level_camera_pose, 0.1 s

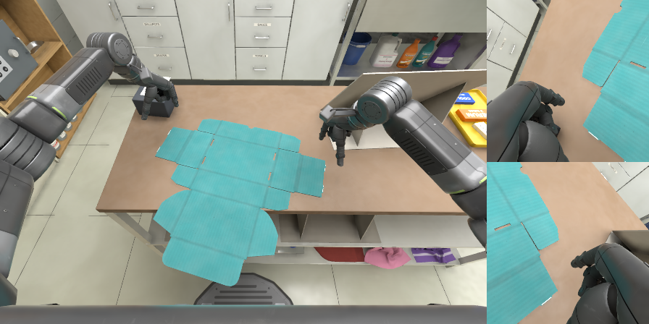R 246 511 400, 4 97 -24, -17 24 96, 72, tips 15 -12 123, 15 106 124, 6 44 74, -10 40 66, -21 39 60. L -258 498 545, -16 97 -18, -63 -24 -74, 72, tips 15 12 123, 15 -106 124, 6 -44 74, -10 -40 67, -21 -39 60. Base. Head 0 55. Camera 1453, 0 82 57, 100 0 0
R561628350504597476483524596072t500500500i500500500m500500500r500500500l500500500 L435625386484597482437476426072t500500500i500500500m500500500r500500500l500500500 B500500500 E500500

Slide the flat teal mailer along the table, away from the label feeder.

Rr500500499 L437628386483597482435476428072
